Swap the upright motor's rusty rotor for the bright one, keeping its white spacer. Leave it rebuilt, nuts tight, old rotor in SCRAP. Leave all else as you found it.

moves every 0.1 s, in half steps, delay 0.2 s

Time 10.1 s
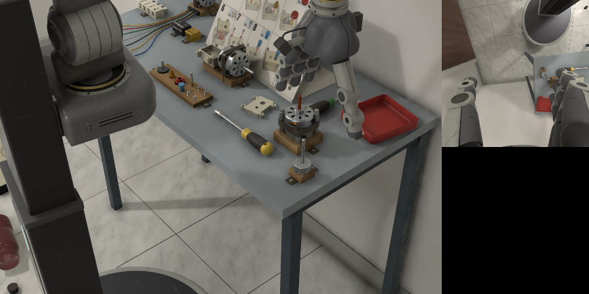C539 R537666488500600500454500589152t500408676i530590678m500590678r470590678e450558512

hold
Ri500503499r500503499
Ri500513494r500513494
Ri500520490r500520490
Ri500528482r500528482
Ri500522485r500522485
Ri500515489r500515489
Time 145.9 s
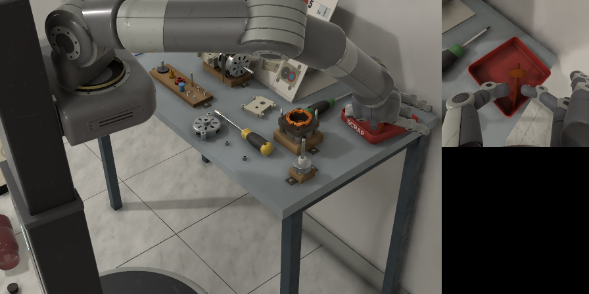C539 R590750585528578556595487470020t500477658i530614666m500520659r470616664e516633494

R499488499
R499468499
R485456489496492501500
R462456473487480504500e481454485
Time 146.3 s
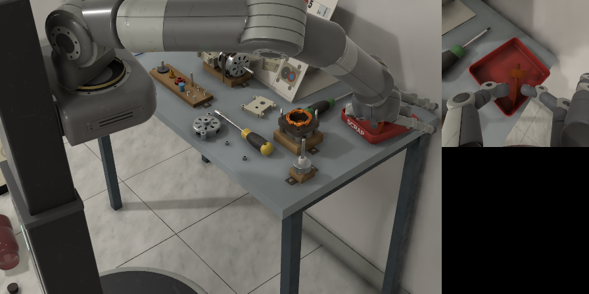C539 R590748585528578556595487470019t500478658i530624657m500520660r470624657e515632494

R443460458478470506500e475448482
R429466448473464506500
R422472444471460504500
R419472444469458504500
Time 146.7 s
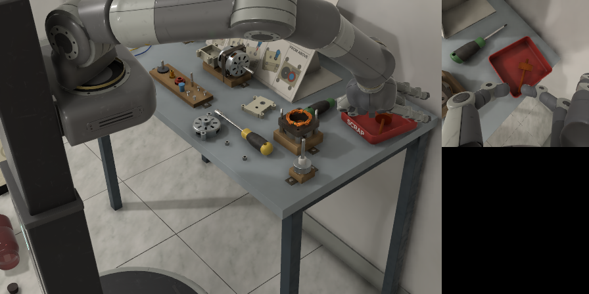C539 R581739578518585550598487487019t500478658i530625657m500520660r470625657e511622491

R418472442469458504500
R418472442469460501500
R418472442469460498500
R418472442469460496500e457426521
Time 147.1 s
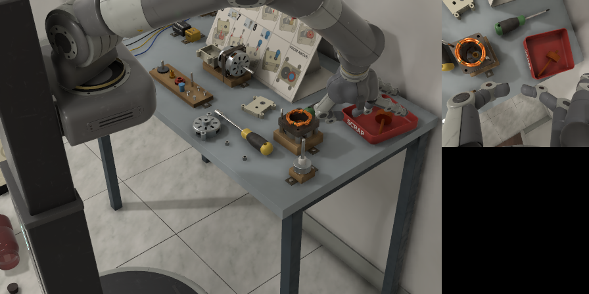C539 R563733565504594533597489520019t500478658i530625657m500520660r470625657e504606492

R416476444469460493500
R415484442471460491500
R430508453475468493500
R459544473486482496500
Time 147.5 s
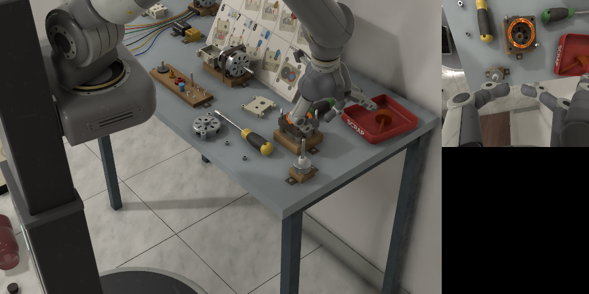C539 R545727552503599513586491550019t500478658i530625657m500520660r470625657e494589496

R485560489494492500500
R496552496
R497530500e520518507
Re508508500
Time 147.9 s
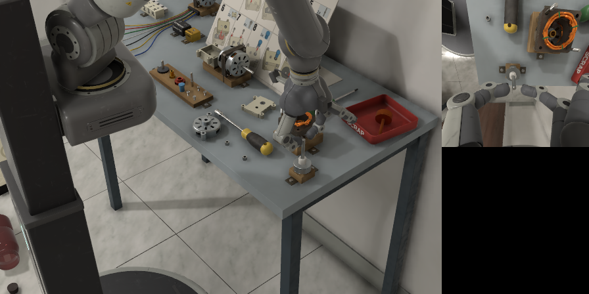C539 R538736546505600504579494561019t500478658i530625657m500520660r470625657e494585503

hold
hold
R500500500
Rt500505500m500495500
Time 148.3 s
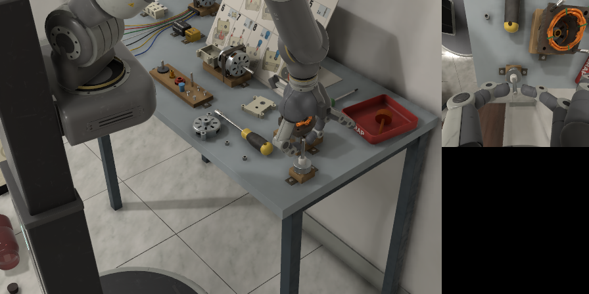C539 R537739546505600504579494561019t500478658i530625657m500520660r470625657e496587504

hold
Rm500495500
Rt500504500m500495500
Rt500503500m500495500
Rt500503500m500495500
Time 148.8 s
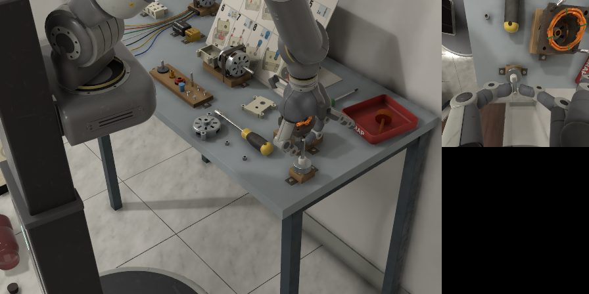C539 R537739546505600504579494561010t500482658i530625657m500516660r470625657e496588504

Rt500501500m500494500
Rt500502498m500496497r500499501
Rt500506495i500496503m500489492r500496504
Rt500511492i500493506m500483487r500493506
R500498500t500512493i500492507m500482488r500492507
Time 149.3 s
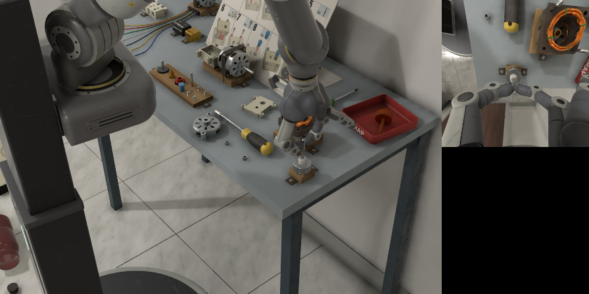C539 R537739546505600504579494561004t500483659i530625657m500511661r470625657e496587504

R500492500t500512494i500492506m500481489r500492506
R500480500i500492506r500492506
R500464500i500492506r500492506
R499448511i500492505r500492505
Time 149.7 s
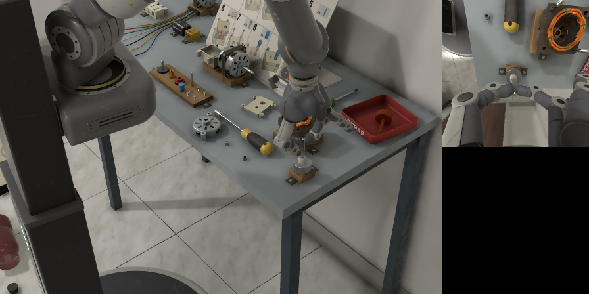C539 R537738546505600504579494561002t500485657i530617664m500510659r470617664e496587503

R501434531
R500426551e470468514
R502424565i500495503r500495503e473470521
R502422571i500494503r500494503e476472527
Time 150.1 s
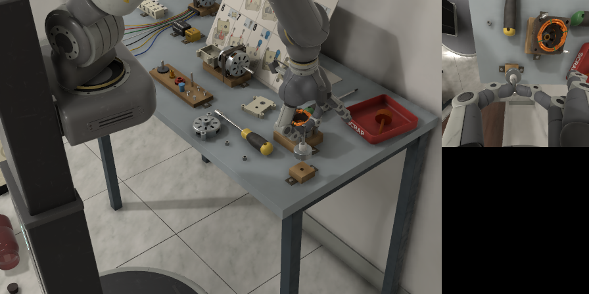C539 R537728549505600504579494561002t500485657i530606671m500510660r470606671e490581504

R504422572e479476527
R504424572e480478529
R502428574i500496502r500496502e486482532
R501462567e506498530
